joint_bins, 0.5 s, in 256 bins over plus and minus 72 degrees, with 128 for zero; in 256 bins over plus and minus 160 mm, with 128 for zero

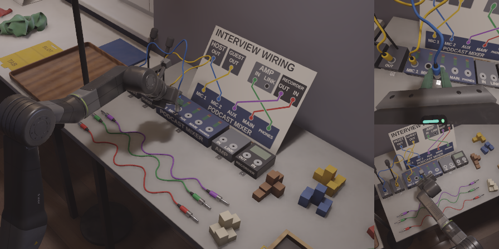R joints -13 26 69 -11 43 3, 714 56 114, 69 2 -72, 20 -97 16, 18. Torso joints 129. Base. Camera -89 -744 974, 56 52 -65, 70 -71 4

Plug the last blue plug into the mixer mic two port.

124 131 147 81 92 198 0 128 128 128 128
